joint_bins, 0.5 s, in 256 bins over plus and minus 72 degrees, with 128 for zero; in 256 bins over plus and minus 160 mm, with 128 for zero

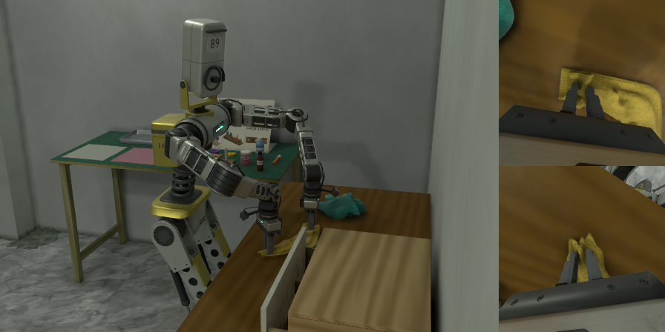R joints 83 44 -117 118 69 -65 42, 337 -166 800, -1 0 -100, -61 79 1, 16. L joints 86 16 -117 84 89 -62 -107, 448 58 801, 0 0 -100, 6 -100 0, 16. Torso joints 421. Base. Camera 772 -1832 1679, -27 91 -32, 96 28 -2

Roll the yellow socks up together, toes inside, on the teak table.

130 129 129 130 130 126 128 116 130 132 127 132 128 128 128 116 127 128 128 128
